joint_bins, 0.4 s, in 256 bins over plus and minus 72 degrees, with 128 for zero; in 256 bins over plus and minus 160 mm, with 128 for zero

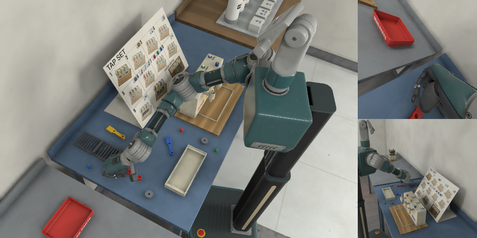R joints 52 9 -86 75 18 -62 70, 562 114 819, 0 -1 -100, 98 19 0, 1, tips 18 34 106, 18 57 108, 6 43 67, -10 41 60, -21 40 54. Torso joints 800. Base. Camera 304 675 2042, 2 -60 -80, -99 -13 7

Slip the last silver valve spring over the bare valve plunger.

138 133 133 146 138 111 125 0 128 128 128 129 127 128 128 129 127 128 129 127 128 128 128 127 128 128 128
